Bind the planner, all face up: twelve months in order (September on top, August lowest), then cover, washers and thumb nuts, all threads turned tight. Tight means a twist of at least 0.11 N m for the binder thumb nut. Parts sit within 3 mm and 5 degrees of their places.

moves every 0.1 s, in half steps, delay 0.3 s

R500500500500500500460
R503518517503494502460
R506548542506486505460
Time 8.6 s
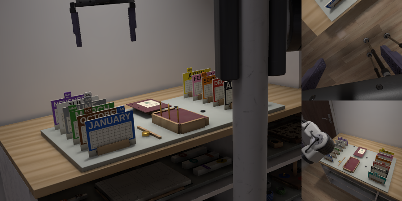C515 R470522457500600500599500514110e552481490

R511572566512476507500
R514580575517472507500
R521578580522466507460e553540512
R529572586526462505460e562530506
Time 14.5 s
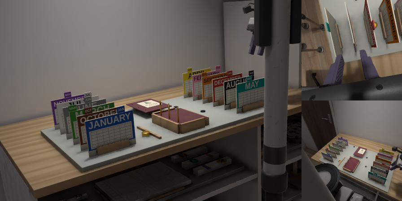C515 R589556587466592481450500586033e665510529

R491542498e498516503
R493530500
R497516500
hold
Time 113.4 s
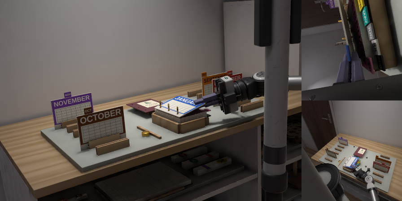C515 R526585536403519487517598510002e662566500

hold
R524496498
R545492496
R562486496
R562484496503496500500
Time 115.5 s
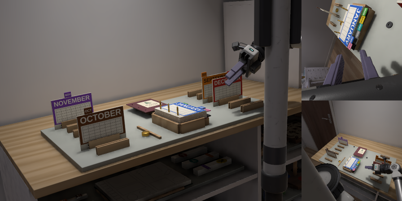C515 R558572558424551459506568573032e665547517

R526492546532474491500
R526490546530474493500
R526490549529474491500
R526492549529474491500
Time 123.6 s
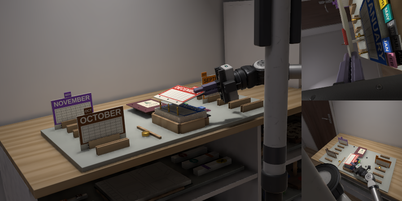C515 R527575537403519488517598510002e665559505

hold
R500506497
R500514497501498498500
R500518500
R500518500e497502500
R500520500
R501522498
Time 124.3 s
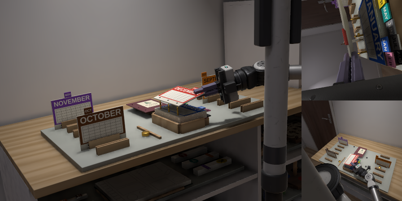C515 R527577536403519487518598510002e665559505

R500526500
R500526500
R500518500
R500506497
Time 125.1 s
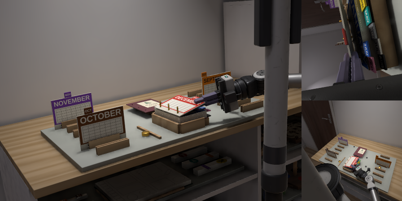C515 R527584536403519487518598511002e663563503

hold
hold
hold
hold
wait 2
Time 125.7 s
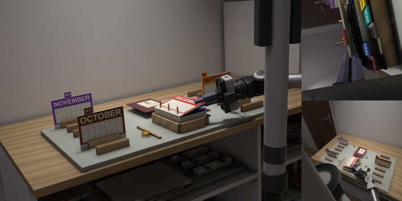C515 R527584536403519487518598511010e663563503

hold
R521496498
R544492495
R556488494
R552486494500498500500
R537482497
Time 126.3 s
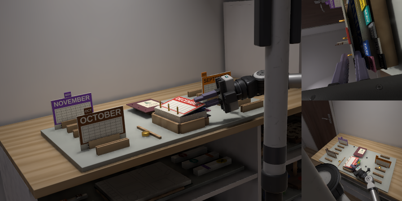C515 R528584536403519487518598511013e664563501

R516478502503496500500
R490472507506494499500
R471470513511490498520e491486566
R453472517518482496500e480484597
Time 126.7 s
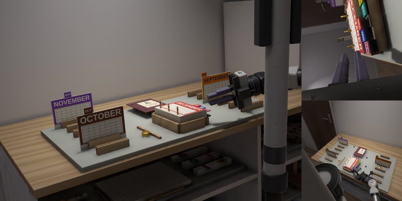C515 R538581535403520487518598511013e668559492

R443476520525478493500
R435478521528474493500
R435482521529474494500
R436486520529474494500
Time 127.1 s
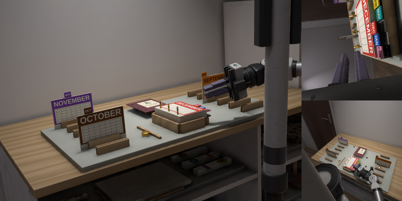C515 R533575537404522481519596520014e667557503

R436488520530476493500e437470603
R434490519530474493500e431462601
R433490520530474493500
R433492520528474493500
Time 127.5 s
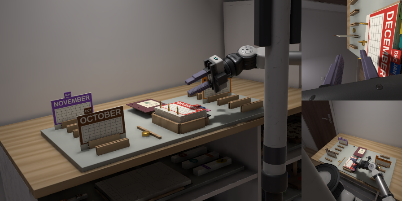C515 R520571541410532469517589541033e656554526

R433492520529476494500
R433494520529476494500e415460569
R435494521530474493500
R433496523530474493500
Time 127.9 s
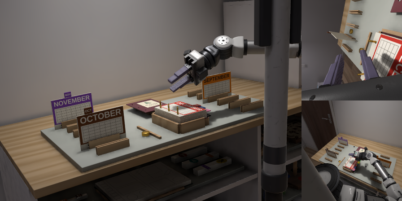C515 R506569545419543461512578562033e641547545

R433496523530474493500
R433498523528476493500e406456540
R435496524528476493500
R435498524530474493500
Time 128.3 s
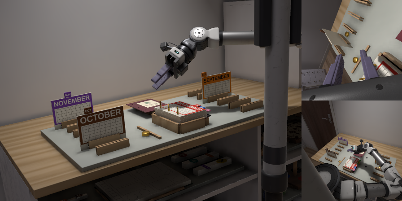C515 R493568549429555457502563578033e623539557

R435498524530474493500
R432498525530474493500
R433498527530476493500e402456508
R434500526530474493500e403458500
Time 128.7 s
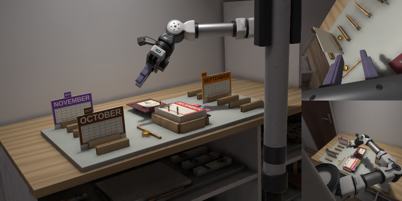C515 R479567554439567457490546588033e603531564

R435500527530474493500e403462493
R434500529529474494500e405468487
R434502529530476493500e403468480
R433502530530476493500e399472472
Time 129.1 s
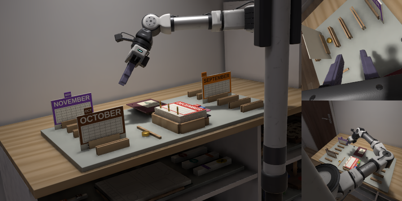C515 R465567559451579463475528593033e583523566

R431500529528476493500e396474466
R431502529524480495500
R434502526518486496500
R447504521511492498500
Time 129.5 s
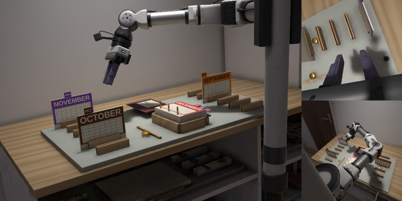C515 R452567564461587471459511590033e563517562

R463504513506496499500
R481504509
hold
hold
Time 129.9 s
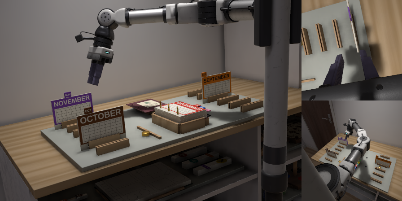C515 R439568569466592478449502586033e544515553

hold
R500500500
hold
hold
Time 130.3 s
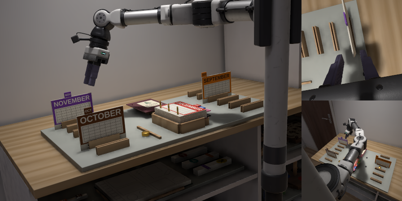C515 R436568570467592479448501586033e541515551

R496510499500500500497
R491524496
R484542491
R480550490501502498500
R481550489
R486538492
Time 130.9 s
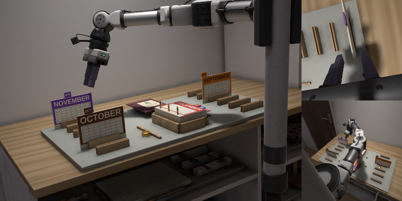C515 R436570569467592479448501586033e540516550

R494522495
R497508498
hold
hold
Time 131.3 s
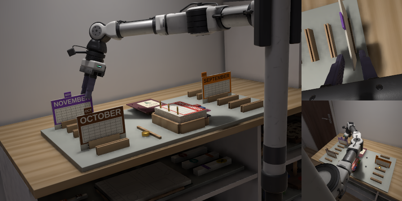C515 R432580567467592479449501586030e535521547

hold
R500500500502500501470
hold
hold
hold
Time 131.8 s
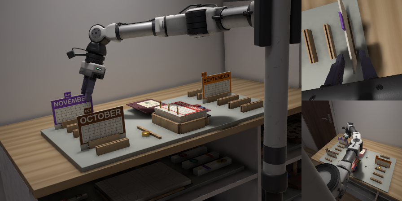C515 R432581567467592479449501586030e535522546

hold
hold
hold
hold
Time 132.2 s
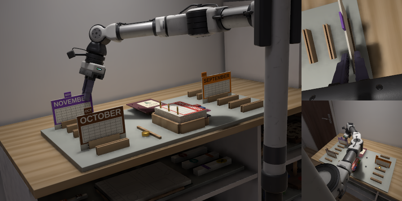C515 R432581567467592480449500586005e536522547

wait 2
R500476500e499482502
R502452501e502468504
R509428504497502500500e513462512
R521424505493504502500e529466521
R536424502485512504500e556470539
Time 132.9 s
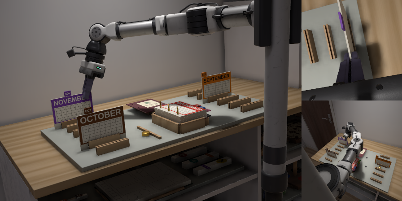C515 R432578567467592480449500586002e536521547

R551430495478518506500
R560442489472524507500
R562452486470526507500
R563464482467526508500
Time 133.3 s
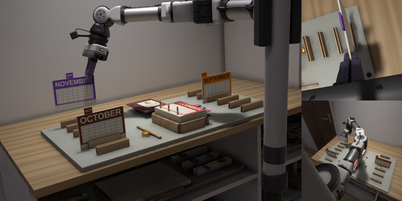C515 R437563568464590476454505589002e541513551

R566472481467526508500e601512535
R567482480467528508500e604518527
R568486478468528506500
R571492475468526509500
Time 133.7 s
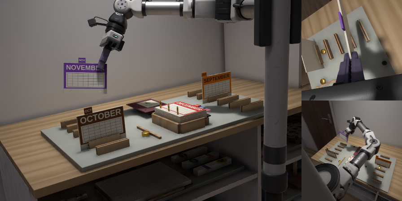C515 R450554565454582466470521593002e561514561

R571494475468526509500
R569498477468528509500e606540498
R568502475468528506500e602536493
R566506474468526506500e601542485
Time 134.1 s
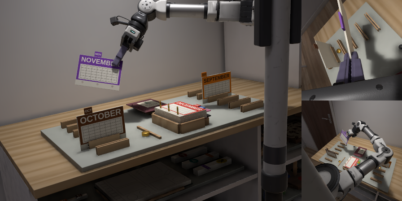C515 R464551561443571460486540591002e582518566

R566508474468526509500e599548476
R568510475468526509500e600548469
R568514475470526507500e597548462
R566514474470526507500e595548456
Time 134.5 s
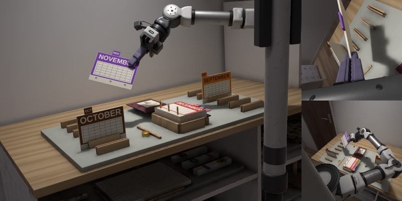C515 R478551556432559458501559581002e603526565

R565518473470526507500e592548449
R563520475470526507500e590546442
R563520475470526507500e586546434
R563522475470526507500e583544427
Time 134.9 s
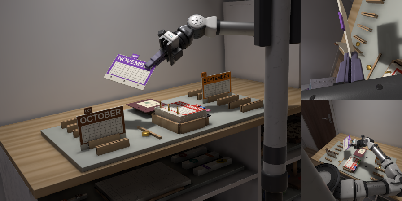C515 R491554551421546461511575566002e623536558

R562522476470526507500e578542421
R561526475470526507500e574538416
R559528474470526507500e570538408
R559530474470526507500e566536400
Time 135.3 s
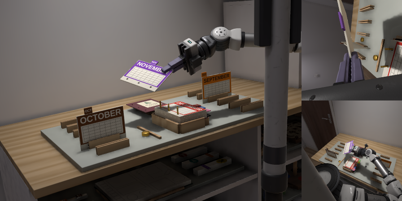C515 R504559546412534468517587546002e641545545

R561532475471526509500e558532394
R559538474475522507500e548532391
R553542475482516504500e538530398
R537542480489508502500e520526425
